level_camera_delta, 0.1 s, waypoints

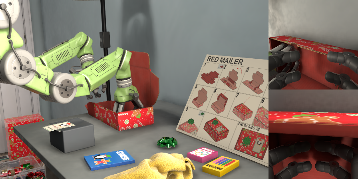R -36 398 1408, 8 99 13, -86 14 -50, 5, tips 18 -11 131, 18 10 130, -18 10 130, -18 -11 130. L -165 307 1487, 27 85 -46, -42 53 73, 40, tips 19 28 131, 18 -28 131, -18 -27 131, -18 28 131. Base. Camera 1169, -1 19 98, 100 5 0

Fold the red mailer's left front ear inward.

R501511500499500495501t500499500i500501500m500501500r500499500 L456504507499503501501t499500500i500500500m500500499r500500500 B500500500
